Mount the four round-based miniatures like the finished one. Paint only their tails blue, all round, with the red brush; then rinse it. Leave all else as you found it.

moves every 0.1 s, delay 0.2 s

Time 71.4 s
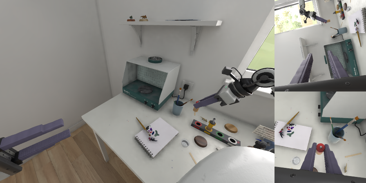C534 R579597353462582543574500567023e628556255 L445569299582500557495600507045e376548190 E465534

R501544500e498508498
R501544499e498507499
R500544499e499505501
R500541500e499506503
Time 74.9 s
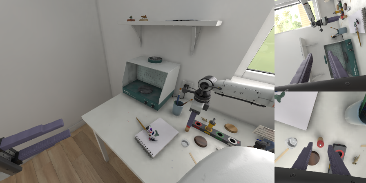C534 R580629351500600500565500576046e622548291 L445570299582500557495600507045e376548190 E465534

R500518500
R500515500
R500509500
hold
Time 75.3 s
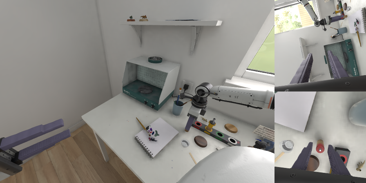C534 R580638351500600499564500577046e621547293 L445570299582500557495600507045e376548190 E465534

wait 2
R500500500500500500460
R500500500500500500460
R500500500500500500460
R500500500500500500460
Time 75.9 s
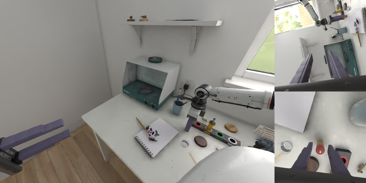C534 R580639351500600500564500577046e621547294 L445570299582500557495600507045e376548190 E465534

R500500500500500500477
hold
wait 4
R500483500
R497465499500500501500
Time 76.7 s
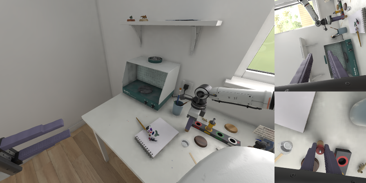C534 R580639351500600500564500577023e621547294 L445570299582500557495600507045e376548190 E465534

R485455495497500504500e502504495
R471453490493500508500
R457461485490500513500
R446472481488500517500
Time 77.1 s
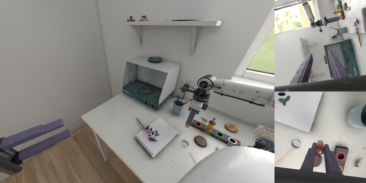C534 R575624350496600497564505577023e622548291 L445569299582500557495600507045e376548190 E465534

R441476480487500518500
R440477479487500519500
R440477479487500519500
R440476479486500519500
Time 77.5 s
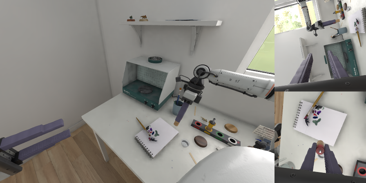C534 R552611341472594480559533573023e619547297 L445570299582500557495600507045e376548190 E465534

R440475480486501519500
R441475481487501519500
R442474480487501519500
R442474480487501519500
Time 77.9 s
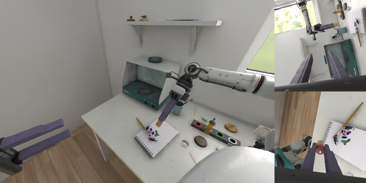C534 R526600332448577462546562563023e615545304 L445570299582500557495600507045e376548190 E465534

R442474481487500519500
R442474482487500519500e480496520 Le499500500
R442473482487501519500e478496521
R443473483488501519500e475500522
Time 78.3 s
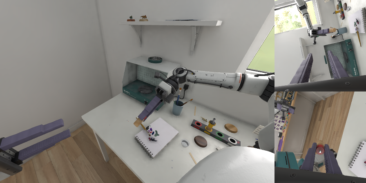C534 R500588323430550449525584549023e608544312 L445570299582500557495600507045e376548190 E465534

R444474482488501518500e473504522
R445474483488501518500e469508521
R448479481489501515500
R451485480492501511500
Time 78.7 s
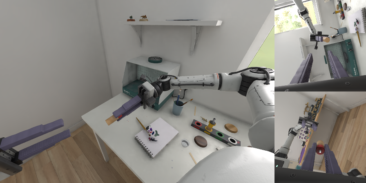C534 R475576315421519442500595532023e596543322 L445569299582500557495600507045e376548190 E465534

R456491478495501507500
R461496477498501504500
R468500479
R476501483500501500500e482502506
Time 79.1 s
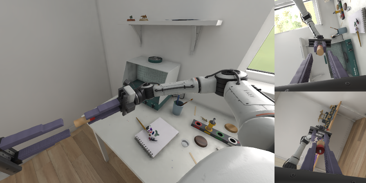C534 R455569306419501441486597521023e582548330 L445569299582500557495600507045e376548190 E465534

R487501491e490500503
R496501497e497499501
hold
hold
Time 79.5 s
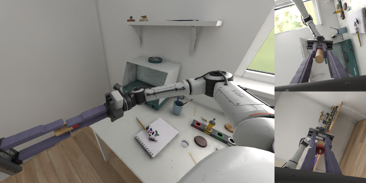C534 R446570300418500442485597521023e574550332 L445570299582500557495600507045e376548190 E465534

hold
hold
hold
R500501501
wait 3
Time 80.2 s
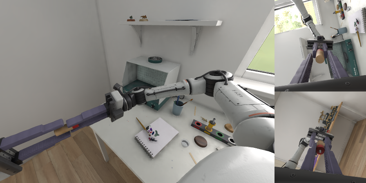C534 R446570300418501442485597522023e574550332 L445570299582500557495600507045e376548190 E465534

L500500500500500500460
L500500500500500500460
L500500500500500500460
hold
L500500500500500500463
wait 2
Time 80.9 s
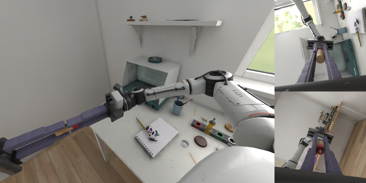C534 R446570300418500442485597521023e574550332 L445570299582500557495600507023e376548190 E465534

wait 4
B497500500
B491500502
B483500504
B474500506
B466500507
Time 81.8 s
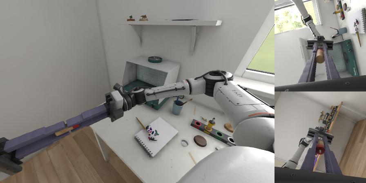C534 R446570300418500442485597521023e574550332 L445570299582500557495600507023e376548190 E465534

B458500509
B451499511
B445499512
B440499513
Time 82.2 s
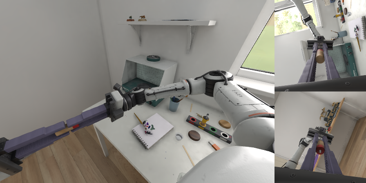C534 R446570300418500442485597521023e574550332 L445570299582500557495600507023e376548190 E465534

B437499514
B434499514
B432500514
B432499515
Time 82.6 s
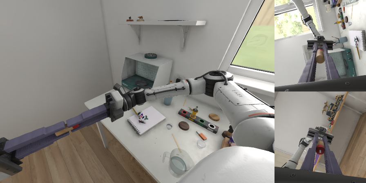C534 R446570300418500442485597521023e574550332 L445570299582500557495600507023e376548190 E465534

B433499515
B434499515
B437499514
B441499513
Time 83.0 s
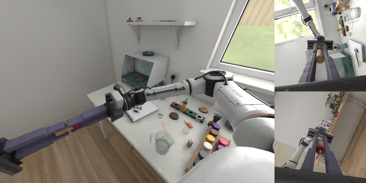C534 R446570300418500442485597521023e574550333 L445570299582500557495600507023e376548190 E465534

B447500511
B453500510
B460500509
B467499507
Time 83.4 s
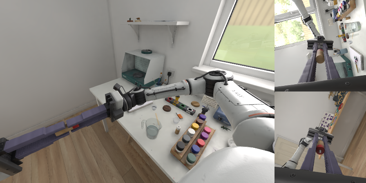C534 R446570300418500442485597521023e573550333 L445570299582500557495600507023e375548190 E465534

B476500505
B484500504
hold
B498500497
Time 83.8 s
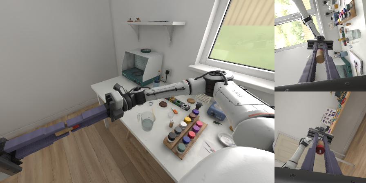C534 R446570300418500442485597521023e573550333 L445569299582500557495600507023e375548190 E465534

B498500488
B496500479
B494500470
R501500500 L501500500 B492500462
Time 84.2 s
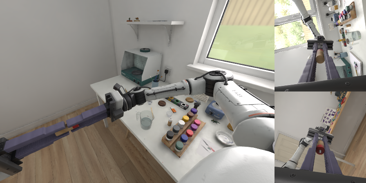C534 R446570300418500442485597521023e574550332 L445570299582500557495600507023e376548190 E465534

B490500454
L501499500 B489501446
R501500500 B488501439
B486501434
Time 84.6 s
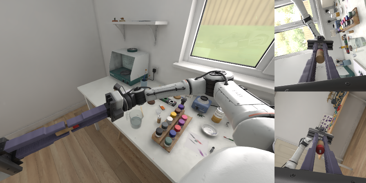C534 R447570300418500442485597521023e574550332 L445570299582500557495600507023e376548190 E465534

L501500501 B485501430
R501500500 B485501426
B485501422
B484501421
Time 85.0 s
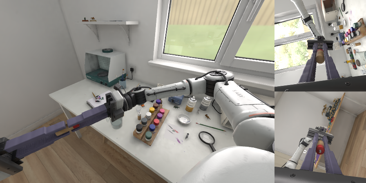C534 R447570300418500442485597521023e574550332 L446570299582500557495600507023e376548190 E465534

B484501420
B484501421
B485501423
B485501426
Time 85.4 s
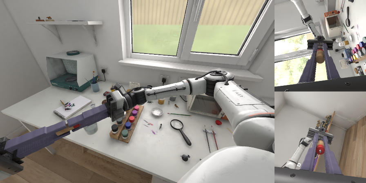C534 R447570300418500442485597521023e574550332 L446570300582500557495600507023e376548190 E465534

B486501429
B487501433
B488501439
B489501446
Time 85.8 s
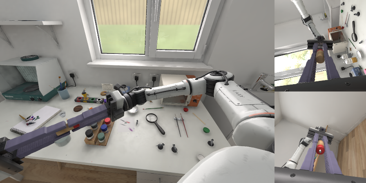C534 R447570300418500442485597521023e574550332 L446570300582500557495600507023e376548190 E465534

L499500499 B490500454
R499500499 B492500462
B494500470
L499500500 B496500479
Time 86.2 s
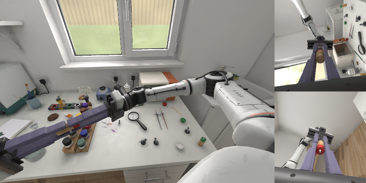C534 R447570300418500442485597521023e574550332 L446570299582500557495600507023e376548190 E465534

R499500500 B498500488
L499500500
hold
hold
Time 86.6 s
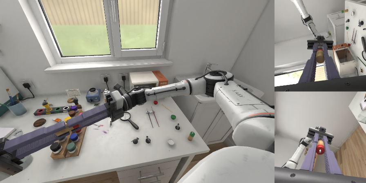C534 R447570300418500442485597521023e574550332 L445570299582500557495600507023e376548190 E465534

hold
R500500500500500500529
hold
hold
hold
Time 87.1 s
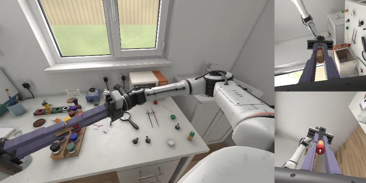C534 R446570300418500442485597521023e574550332 L445570299582500557495600507023e376548190 E465534

hold
hold
R501500501
R512500508
R526500518
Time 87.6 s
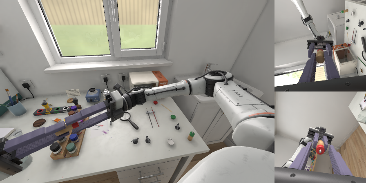C534 R446570300418500442485597521052e574550332 L445570299582500557495600507023e376548190 E465534

R537503529505500500500
R542508537512500500500
R541515543522500499500
R538522546531500498500e520486491
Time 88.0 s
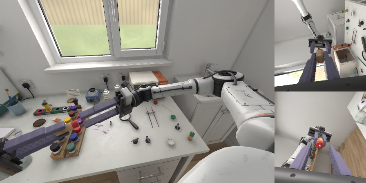C534 R456570308418502443485596524052e582549330 L445570299582500557495600507023e376548190 E465534

R535527548537498497500e514486493
R534528549540495496500e508489495
R535528550540492495500
R536528551539490493500
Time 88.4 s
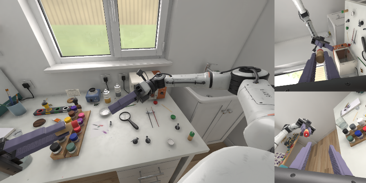C534 R474579328419528449487577562052e591544325 L445570299582500557495600507023e376548190 E465534

R536528551538487492500
R536527551537484491500
R536527551535482489500e492492504
R536526551534480487500e490492505
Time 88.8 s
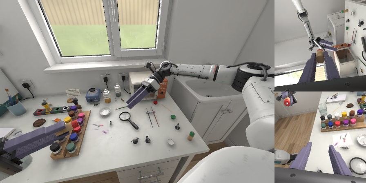C534 R490591350430561464480531593052e593541324 L445569299582500557495600507023e376548190 E465534

R537526551533478486500e488492506
R538526552530477484500e487495506
R538524552528476482500e484497508
R538524551526474480500e483499508
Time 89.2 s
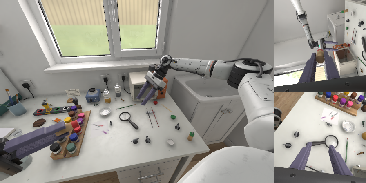C534 R506603372451586485453489588052e589538326 L445570299582500557495600507023e376548190 E465534

R538523552524473478500e480500509
R538523552521473477500e477500509
R535527548518475477500
R530530542514479479500
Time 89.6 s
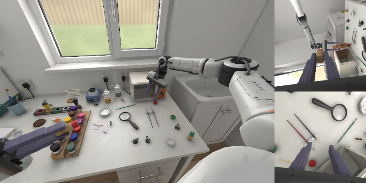C534 R524614395479598507419479555052e581538330 L445570299582500557495600507023e376548190 E465534

R520534528509485485500
R510536515505492491500
R503526506503497496500
hold
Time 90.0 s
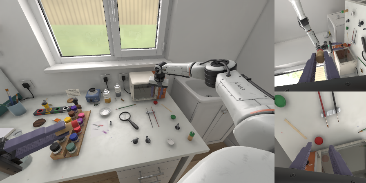C534 R537626412503597524403497525052e571541333 L445569299582500557495600507023e376548190 E465534

hold
R499500500
hold
R499502500
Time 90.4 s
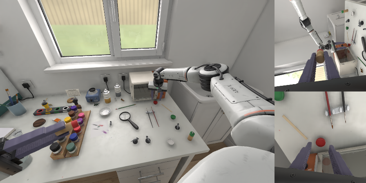C534 R538632414506596527402500522052e569544334 L445569299582500557495600507023e376548190 E465534

R500512503
R501525508
R501530509
R501527508
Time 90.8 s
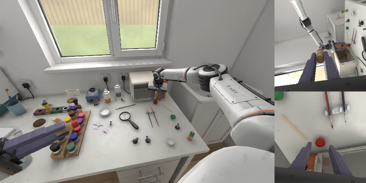C534 R538635415506596527402500522052e568546334 L445569299582500557495600507023e376548190 E465534

R501516504
R500505502
hold
hold
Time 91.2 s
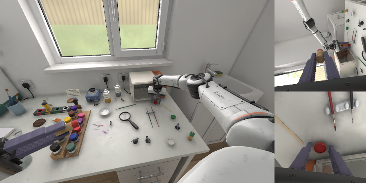C534 R539646418506596527402500522052e561554335 L445569299582500557495600507023e376548190 E465534

hold
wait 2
R500499500
hold
hold
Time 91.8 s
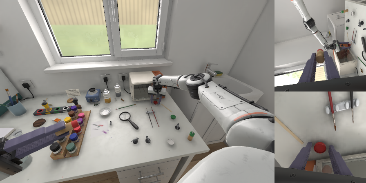C534 R539646418506596527402500522052e560554335 L445569299582500557495600507023e376548190 E465534

R499500501500500500460
R499500501500500500460
R500500500500499500460
hold
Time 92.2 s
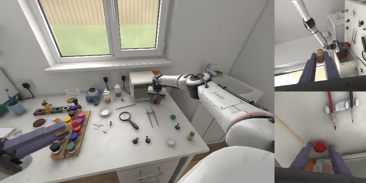C534 R538645418506596527402500522052e560554335 L445569299582500557495600507023e376548190 E465534

R500500500500500500500
R500500500500500500490
R500500500500500500490
R500500500500500500490
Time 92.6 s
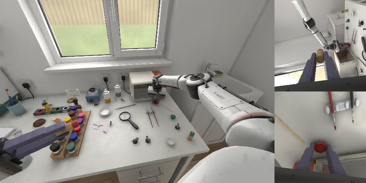C534 R538645418506596527402500521035e560554335 L445569299582500557495600507023e376548190 E465534

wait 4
R500486500
R501471498
R505461490
R509461479
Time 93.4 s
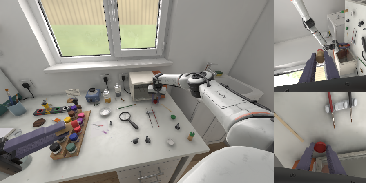C534 R538641418506596527402500521035e561552335 L445569299582500557495600507023e376548190 E465534

R514472466
R517487456e549482481
R518499453
R517508455
